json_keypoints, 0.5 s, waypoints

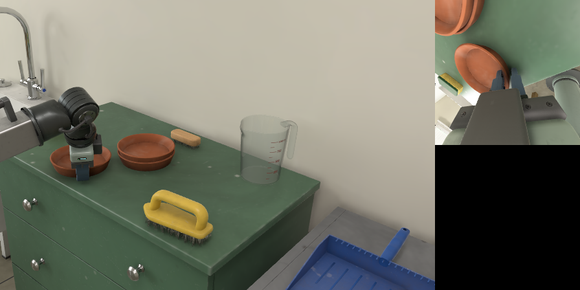R 679 493 20, -7 40 -91, 16 -90 -41, 19. Camera 847 -559 591, 13 89 -43, 99 -12 6
{"arm": {"points": [687.5, 444.8, 129.3, 675.9, 510.4, 27.6, 682.0, 475.5, 11.8]}}

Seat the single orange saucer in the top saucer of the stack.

{"arm": {"points": [687.5, 445.6, 129.2, 677.4, 502.7, 23.7, 680.6, 484.7, 15.6]}}
